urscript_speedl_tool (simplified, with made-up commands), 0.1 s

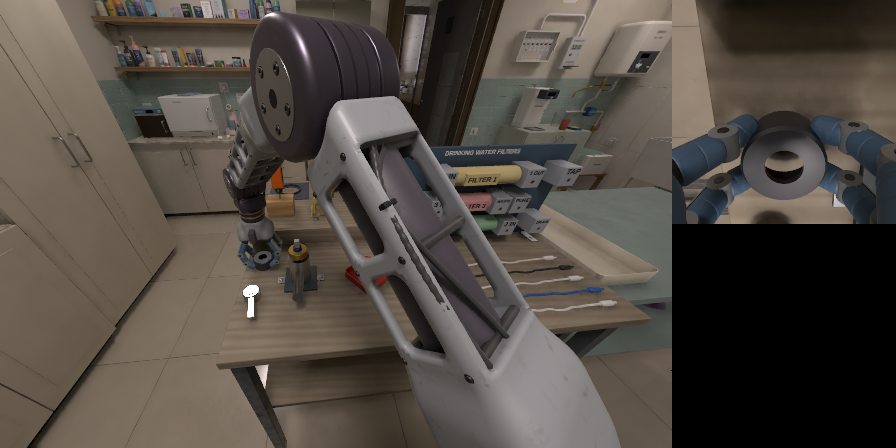R -216 463 494, -1 100 0, 99 1 10, 34, tips 20 -24 145, 18 26 145, -18 27 146, -18 -27 146. Camera 493, 0 56 83, 100 0 0

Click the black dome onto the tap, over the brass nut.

speedl(in_tool([-0.033, 0.070, -0.169, 0.00, 0.00, 0.00]), a=5)
rq_move(217)
set_thumb([0.000, 0.000, 0.000])
set_index([0.000, 0.000, 0.000])
set_middle([0.000, 0.000, 0.000])
set_ring([0.000, 0.000, 0.000])
